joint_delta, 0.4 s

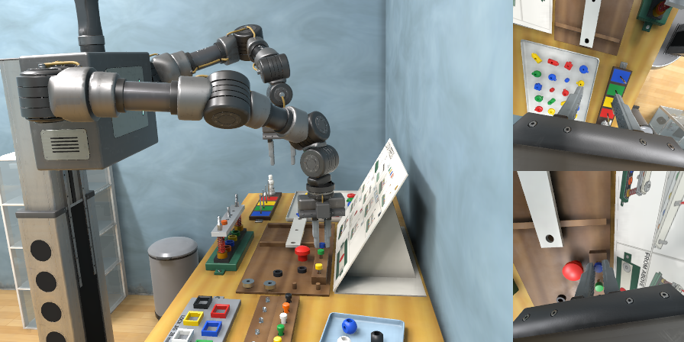R joints 88 -9 -127 46 -60 23 -128, 626 -48 42, 0 0 -100, 98 17 0, 15. L joints 112 37 -121 112 -67 9 -108, 493 279 181, 1 0 -100, -100 0 -1, 54. Torso joints 730. Base. Camera 687 -1191 502, -18 96 -23, 98 17 -6

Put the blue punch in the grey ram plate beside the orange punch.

R513506509519493497505486 L500500500501500500501500 B500500500
